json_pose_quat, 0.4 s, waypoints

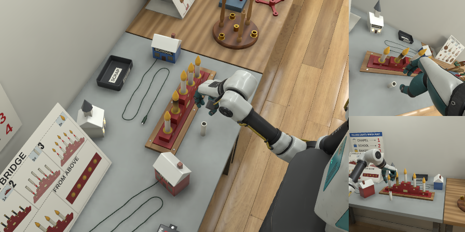R 446 -268 160, 3 2 -100, 91 -41 2, 33, tips 15 23 124, 24 70 125, 6 71 125, -10 40 66, -21 39 60. Base. Camera 205 518 1236, 24 -53 -81, -91 -41 0
{"arm": {"position": [0.446, -0.268, 0.160], "rotation": [0.000, -0.841, -0.541, -0.018], "gripper": 0.033, "thumb": [0.015, 0.023, 0.124], "index": [0.024, 0.070, 0.125], "middle": [0.006, 0.071, 0.125], "ring": [-0.010, 0.040, 0.066], "little": [-0.021, 0.039, 0.060]}, "base": [0.000, 0.000, 0.000]}

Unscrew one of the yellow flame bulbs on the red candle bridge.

{"arm": {"position": [0.464, -0.270, 0.214], "rotation": [0.002, -0.945, -0.327, -0.010], "index": [0.023, 0.070, 0.125], "middle": [0.007, 0.070, 0.125], "ring": [-0.011, 0.040, 0.066]}, "base": [0.000, 0.000, -0.001]}
